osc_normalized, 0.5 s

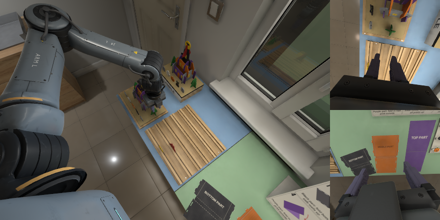R 370 -385 254, 0 0 -100, 0 -100 0, 94. L 398 332 200, 0 1 -100, 99 -15 0, 28. Base. Head 47 63. Camera 203 47 839, 31 34 -89, 74 -68 0

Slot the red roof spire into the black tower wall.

[0.000, 0.000, 0.000, 0.000, 0.000, 0.000, -1.00, -0.155, -0.654, -0.339, 0.000, 0.000, 0.000, 0.40, 0.000, 0.000, 0.000, 0.000, 0.000]
